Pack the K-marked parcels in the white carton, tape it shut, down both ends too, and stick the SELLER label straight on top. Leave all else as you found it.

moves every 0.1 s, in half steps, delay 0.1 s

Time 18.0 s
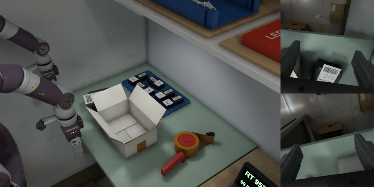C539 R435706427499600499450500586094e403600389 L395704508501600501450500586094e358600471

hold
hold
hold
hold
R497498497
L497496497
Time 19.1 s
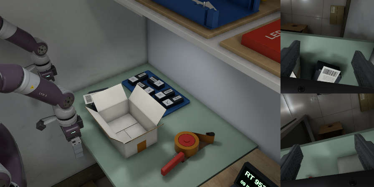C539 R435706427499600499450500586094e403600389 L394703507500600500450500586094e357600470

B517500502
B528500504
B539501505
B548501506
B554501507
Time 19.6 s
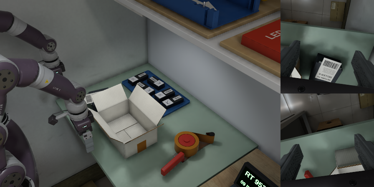C539 R449706436500600499448500586094e417600399 L407703517500600500448500586094e371600479

B559501508
B563501509
B564501509
B563502508
B559502507
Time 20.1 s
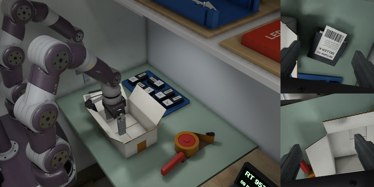C539 R477706457499600499446500584094e446600418 L432703536500600500446500584094e397600498

B554501507
B546500507
B537500505
B527500503
B516501502
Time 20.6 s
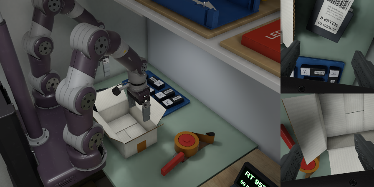C539 R496706472499600499444500583094e465600432 L450704550500600500444500583094e415600510

L497498497
hold
hold
hold
hold
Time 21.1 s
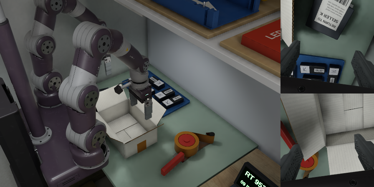C539 R496706473500600499444500583094e467600433 L450703551500600500444500583094e416600512

hold
hold
hold
R519504498509510498483 L508514508500514498497
R543510500518520494460 L524534520500530498491
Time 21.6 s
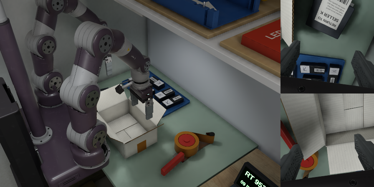C539 R498706473500600502446499584082e467600433 L451705552501600500447500585091e417601513

R564514498524524493468 L545556535498550498500
R577516493527522492469 L561572547497568495493
R585514488522516493500 L569576550497576495500
R588510483520510494476 L575574550498578498492
R593506478517504498500 L581566551500576498500
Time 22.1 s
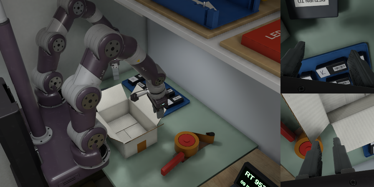C539 R519710472506597522461482590000e476603432 L467723564501600496505504600070e434615531

R596504475512498501500 L585558550503572497494
R598502473509492504500 L591554551505576495500
R594502474505490505500 L589550549507576497500
R572500480503492507500 L576546536507566497500
R546498486501494504500 L556544523505552497500
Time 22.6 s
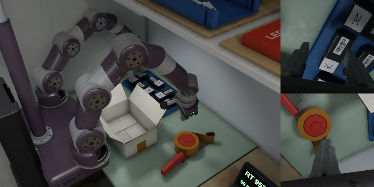C539 R543711466500595530457473586000e494611430 L490738577500600498566502575064e451637541

R520498492 L535536510504532499500
L514524501502514498500
L505510497
L500502498
hold
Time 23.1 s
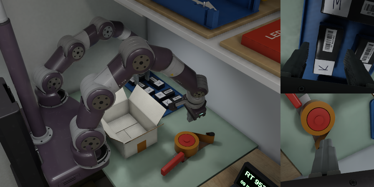C539 R546711465499595530456472585000e496612430 L495744578500600499577501564064e454644542

R500498498
hold
L503502495
L509510490
L511518486
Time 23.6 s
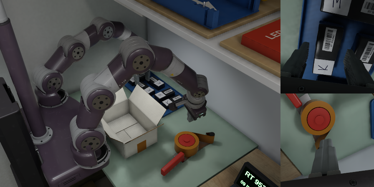C539 R546711465499595530456473586000e496612430 L496745578500600500577500564064e455644542

L511524488
L508528492
L501532494
L498524498
L498516498
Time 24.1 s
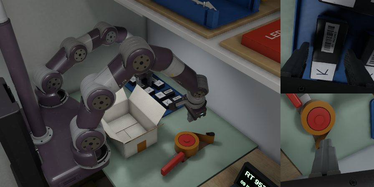C539 R546711465499595530456473586000e496612430 L498754576500600499577500564064e458651542

L498508498
hold
L498498500
L498498500500500500495
L498498500
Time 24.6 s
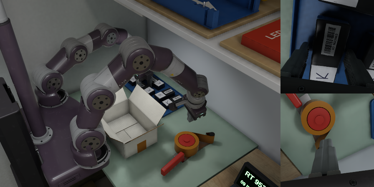C539 R546711465499595530456473586000e496612430 L498755576500600499577500564059e458652542

L498498500500500500495
hold
L498498498500500500495
hold
L498498500500500500495
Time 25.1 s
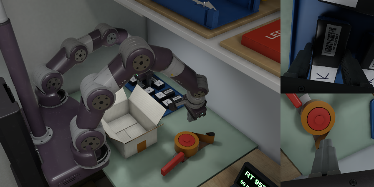C539 R546711465499595530456473586000e496612430 L499755576500600499577500564051e458652542

hold
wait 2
L498486498
L497470497502500498500
L497444495503498495500
L494420488506494493500
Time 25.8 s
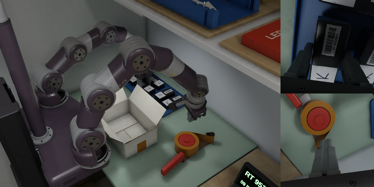C539 R546711465499595530456473586000e496612430 L498749575502600501577498564051e456646540

L488412479511488486500
L483418467515484479500
L477420456516476477500
R498498500500500500500 L476420445514468476500
L472420434507462479500
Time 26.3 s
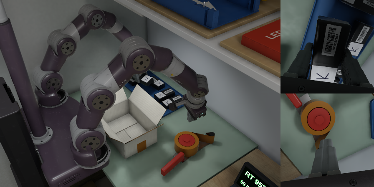C539 R546711465499595530456473586000e496612430 L495729567517597515563478574051e447625531

L468420423499456485500
L465424412489450493500
L464434406482450498500
L464452395478450505500
L462470387477450511500
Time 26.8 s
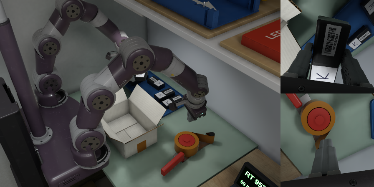C539 R546711465499595530456473586000e496612430 L485709541517597517519480596051e430605509

L461496384480450514500
L458518386482450514500
L457534390483442512500
L460544397484434509500
L465556412485436505500
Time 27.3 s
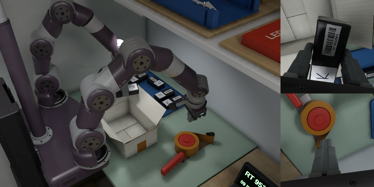C539 R546711465499595530456473586000e496612430 L475714511501600506468495594051e430604499

L474560435487448501500
L484552463494466499500
L493540486496484499500
L497522495
hold
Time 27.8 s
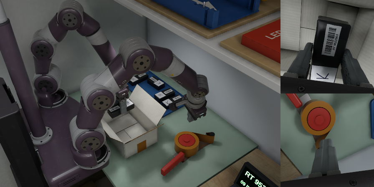C539 R546711465499595530456473586000e496612430 L471726502500600500443500582051e436608498

hold
hold
L498518500
L498542500
L500566500
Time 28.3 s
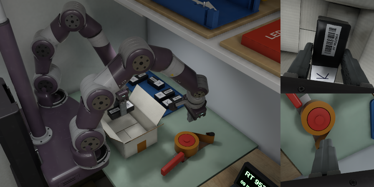C539 R546711465499595530456473586000e496612430 L471731502500600500443500582051e440612498

L498582500
L496582499
L496574501
L496554501
L496532499500500498510
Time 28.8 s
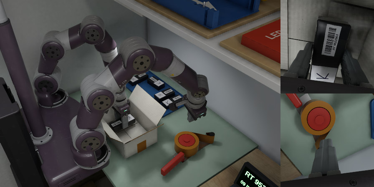C539 R546711465499595530456473586000e496612430 L471752502500600500443500582051e455627500

L498514500
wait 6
L498500502
hold
hold
hold
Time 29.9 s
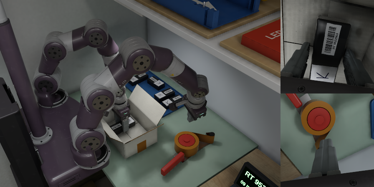C539 R546711465499595530456473586000e496612430 L471754502500600500443500582061e456628500

L496480499
L496458499
L498426500
L498400502
L499392504500502500500
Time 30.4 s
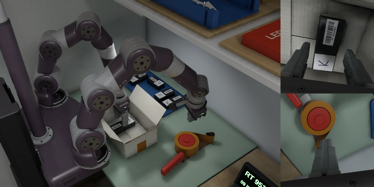C539 R546711465499595530456472585000e496612430 L471739502501600500443500582061e445616499

L501398515500508500503
L510406545500522500500
L517418578500536498500
L523444606503542495500
L523472622506546493500
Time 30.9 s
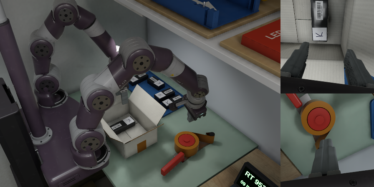C539 R546711465499595530456472585000e496612430 L475716517504600500465501594064e430605503

L525496627508542494500
L528510627510538494503
L533520626509538496500
L538528621507538497500
L547536617506542499500
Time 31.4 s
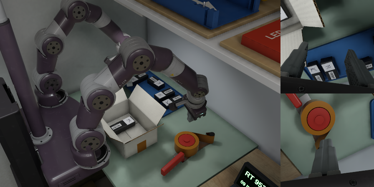C539 R546711465499595530456472586000e496612430 L482718548508600502498498600067e435610516

L555540609506546501500
L562540604506550501500
L566542599506554501500
L567546595510560500500
L567550593515564497500
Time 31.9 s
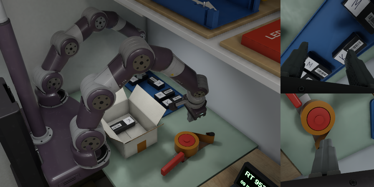C539 R546711465499595530456473586000e496612430 L500730579507600503549494587067e452636539

L560552577517560496500
L549552556516552493500
L534542532512534494500
L518530512507516495500
L508518500
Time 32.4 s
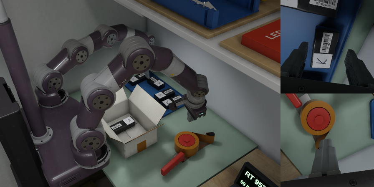C539 R546711465499595530456473586000e496612430 L512742592512599509577485561067e458656545

hold
hold
hold
L502504492
L505510487
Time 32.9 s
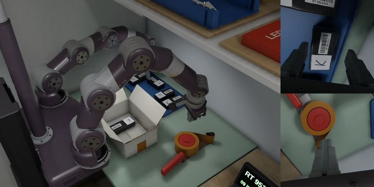C539 R546711465499595530456473586000e496612430 L512743592513599510578484561067e458657544

L508520483
L507528485
L504534491
L501532494
L499528496
